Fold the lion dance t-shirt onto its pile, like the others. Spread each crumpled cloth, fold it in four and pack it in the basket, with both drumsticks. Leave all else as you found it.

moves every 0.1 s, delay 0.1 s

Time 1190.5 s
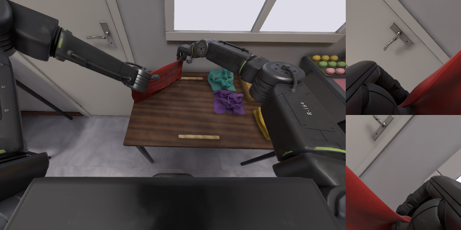C558 R509600402477593529441463572000t512531604i518542605m504543605r490538602l477540592e570559309 L451600356477593529553537424000t513469604i518458605m504458605r489462603l476460592e422518300 E500558

R503516495498500498500 L503517496499499499500e515503506
R504519493497500498500 L504520494498499498500e514505507
R506520490497500498500 L506521492497499498500
R508521487497500497500 L508521489497500497500
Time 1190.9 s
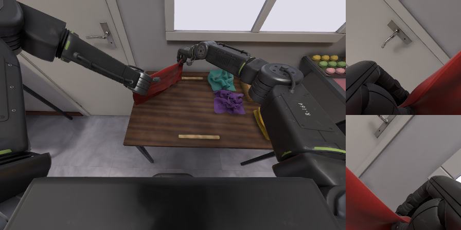C558 R510604401478593528441464572000t512531604i518542605m504543605r490538602l477540592e570560308 L452604355478593528554536424000t513469604i518458605m504458605r489462603l476460592e425518302 E500558

R511520483496500497500 L511521485496500496500
R514520480495500496500 L514521481495500496500
R516520478494500496500 L516521479495500496500
R517522477494500495500 L517522477494500495500
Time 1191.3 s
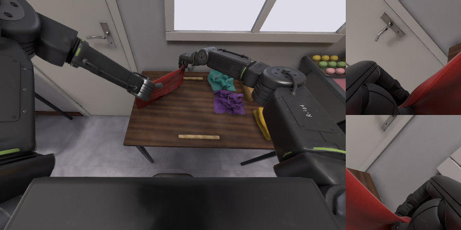C558 R512610398480595525440468573000t512531604i518542605m504543605r490538602l477540592e573562307 L454610352480595525555532423000t513469604i518458605m504458605r489462603l476460592e427522304 E500558

R518523476494500495500 L518523477494500495500e509513507
R518523475493500495500 L518524476493500494500
R518523475493500494500 L519525476493500494500
R519524475492500494500e512499496 L519525476493500494500
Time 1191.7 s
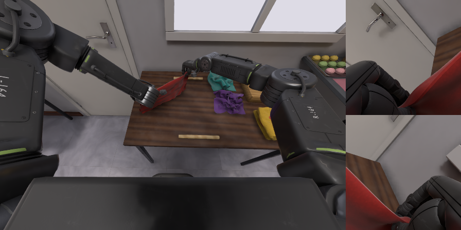C558 R518618391486597519439477575000t512531604i518542605m504543605r490538602l477540592e579562305 L460618345485597519556524421000t513469604i518458605m504458605r489462603l476460592e430526306 E500558

R518525475492499494500 L519526476492500494500
R518526475492500494500 L518526476492500494500
R517526476491500493500 L517526477492500493500
R517526476491500493500 L517527477491500493500t501487495e505519506
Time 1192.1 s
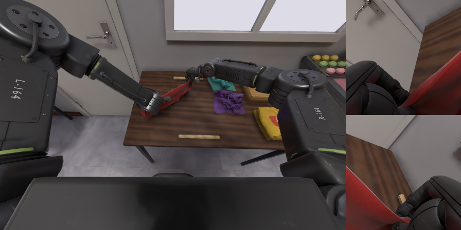C558 R524625383492599511437486577000t512531604i518542605m504543605r490539602l477540592e584561303 L466625338491599511558514419000t513469604i518458605m504458605r489462603l476460592e432531308 E500558

R516526477491500493500 L517526478491500492500e505518505
R516526478491500493500 L516526478491500492500e504519505
R516525479491500493500 L515525479491500493500e499523504
R515523480491500493500 L515524480491500493500e497525503
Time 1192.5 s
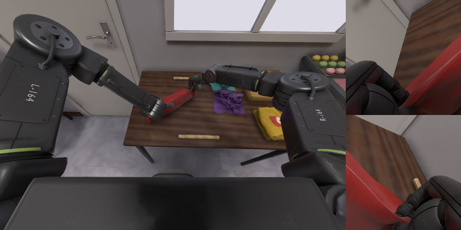C558 R529634376499600502437498577000t512532604i518542605m504543605r490539602l477540592e586562302 L471634331499600502558502419000t513469604i518458605m504458605r489462603l476460592e433537310 E500558

R514522480492500493500 L514523481492500493500
R514520481492500493500 L514521482492500493500
R512518483492500494500 L512520483493501494500
R510518485493500494500 L510519485493501494500
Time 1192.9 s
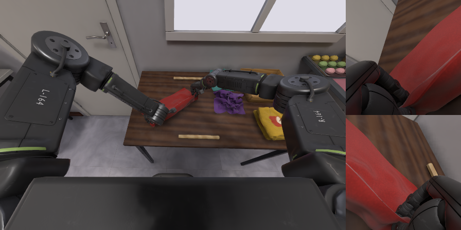C558 R534641370506600493437509577000t512532604i518542605m504543605r490539602l477540592e587563301 L476641325506600493558491419000t513468604i518458605m504458605r489462603l476460592e433544310 E500558

R507517488493500495500 L508518489494500494500
R505516491495499495500 L505516492495500495500
R503511494496499496500 L503511495
L501506497498500498500
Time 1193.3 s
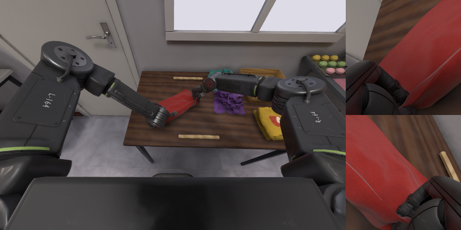C558 R537646366511598485438518576000t512532604i518542605m504543605r490539602l477540592e586565301 L479647321511598486557482420000t513468604i518458605m504458605r489462603l476460592e432549311 E500558

R500502498499500499500 L500502498
hold
hold
hold
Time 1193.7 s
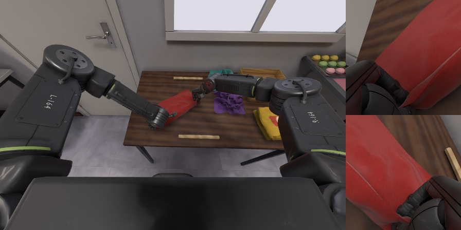C558 R537648366513598484438521575000t512532604i518542605m504543605r490539602l477540592e585566302 L480648320513598484557480420000t513468604i518458605m504458605r489462603l476460592e432550311 E500558

hold
hold
hold
R499499500
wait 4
R501499497 L501499498
R502498496t501506498i500500499m499503500r499506501l498506501 L502499496t501494498i500502499m500498500r499493501l498494501
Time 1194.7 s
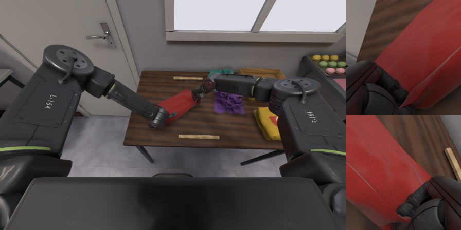C558 R537648366513598484438521575000t512532604i518542605m504543605r490539602l477540592e585566302 L480648320513598484557480420000t513468604i518458605m504458605r489462603l476460592e432550311 E500558

R503498495t500490501i500514501m499512501r499517502l497518502 L503499495t500510501i500485502m499484502r499481502l497481502
R504498495t500478501i500523501m499521501r498529500l499529501 L503499495t499522501i500477501m499473501r499472500l499473501
R504499494t500476501i500524500m500523500r499525499 L503499495t499524501i499477500m500479500r500477499l501477499
R503499494t500484500i500516499r501515498 L503499494t500516500i500484499m500488499r501488498
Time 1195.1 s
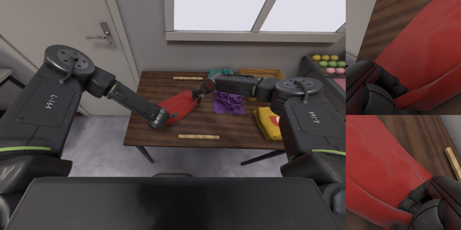C558 R538648365513598484438521575018t512524604i518554606m503554606r488554604l474557594e586566301 L480648319513598484557480420019t513476605i518446607m503444607r488445604l473443594e432550311 E500558

R503499494m500508500r502507499l502505498 L503500494m500494499r501492499l502492498
R503499495m500503500l501504498 L503500494i500496499e505498501
R503499495l501503499 L503500495
R503499495 L503499495l501499500
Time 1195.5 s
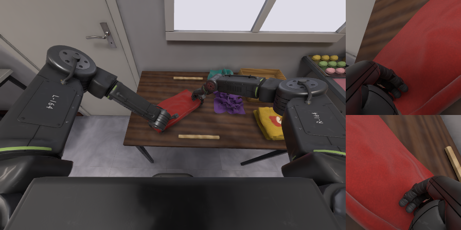C558 R539648364513598484438521575049t512508604i518570605m503570605r489571602l477570592e588565301 L481648318513598484557480420049t513492605i518430606m503430605r489430602l476428592e433551311 E500558

R503499494 L502499495
R503499494 L502499494
R503499494 L503500494
R503499495 L503500494
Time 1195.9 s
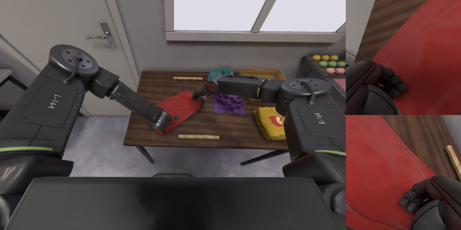C558 R540648363513598484438521576050t512508604i518570605m503570605r490571602l477573592e589565300 L482648317513598484557480420050t513492605i518430605m503429605r489429602l477427592e434550311 E500558

hold
hold
hold
hold
